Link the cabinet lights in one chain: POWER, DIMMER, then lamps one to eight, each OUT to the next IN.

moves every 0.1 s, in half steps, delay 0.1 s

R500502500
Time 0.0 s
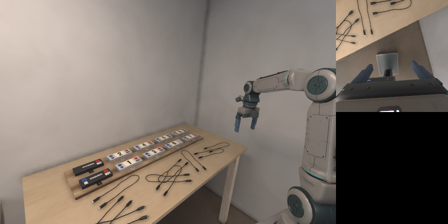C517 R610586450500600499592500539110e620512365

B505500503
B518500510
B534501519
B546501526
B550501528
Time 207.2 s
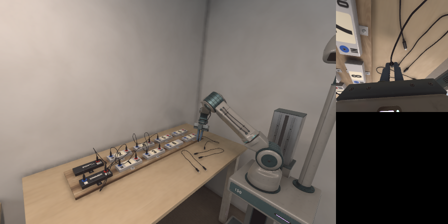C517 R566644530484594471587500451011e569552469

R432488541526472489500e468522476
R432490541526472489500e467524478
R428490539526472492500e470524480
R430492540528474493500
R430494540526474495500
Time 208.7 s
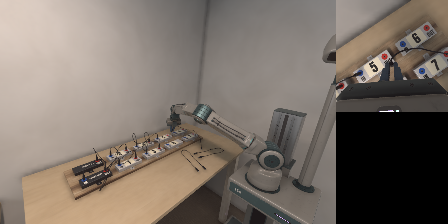C517 R516640560490592539597500524011e553567458

R468510519526474509500
R474512518524474511500
R482514514524474511500
R490512507518480509500
R496512502511488506500
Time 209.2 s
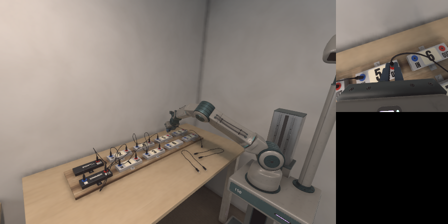C517 R508643564471579554588500547011e555563457

R497508500506494502500
hold
hold
hold
hold
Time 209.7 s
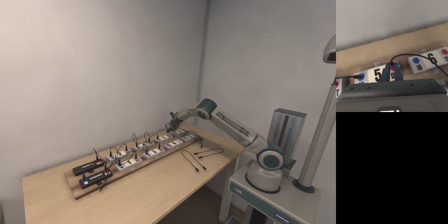C517 R508644565468577555586500550011e557560459

hold
hold
hold
hold
hold
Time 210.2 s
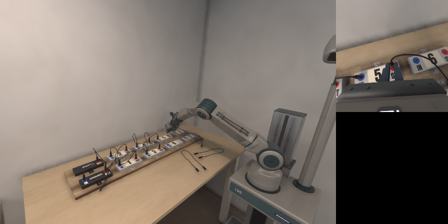C517 R508644565468577555586500550011e557560459

R504510501
R506518502
R504520501
R501518498
R501518498
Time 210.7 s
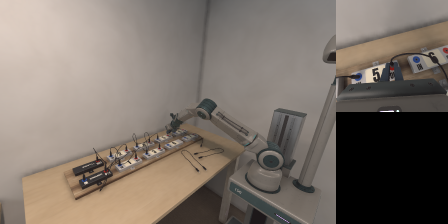C517 R508647565468577555586500550011e558560461

R502520501
R500526500
R500532500
R500536500
R500540500
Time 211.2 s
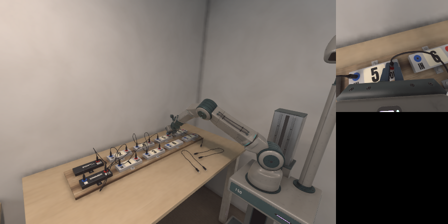C517 R509649565467576557587500550011e558561462

hold
hold
R501518498
R501508498
R501502498
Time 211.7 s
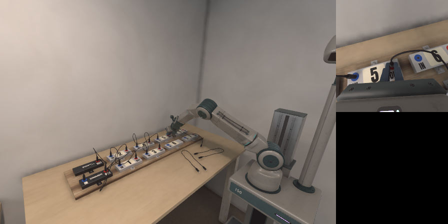C517 R509651565467576557587500550011e558561463

R501498498
hold
hold
R501498498500500500515
hold
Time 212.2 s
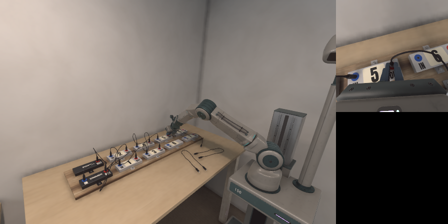C517 R509651565468577555586500550011e558562462

hold
R500502500
R502496497
R508482486
R514470478496502499500e497480470
R518464476489506494500e486492459
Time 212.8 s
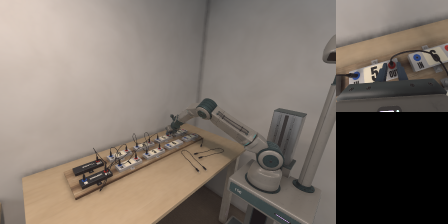C517 R509648564468577555587500550026e558559461

R518466479482512491500
R520470483475516486500
R525478484471518486500
R529482484470518487500
R534484485470520487500
